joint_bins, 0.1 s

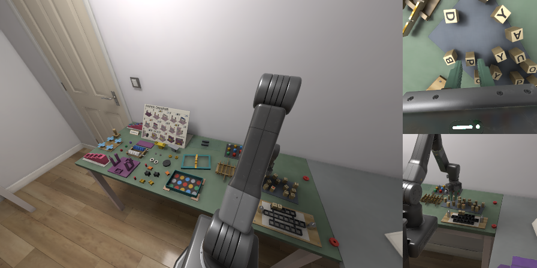R joints 9 45 100 0 35 122, 479 -130 65, 0 0 -100, 76 -65 0, 27. Torso joints 475. Base. Camera -86 29 751, 75 27 -60, 34 -94 0

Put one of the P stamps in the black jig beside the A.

128 128 128 128 128 128 62 128 128 128 128
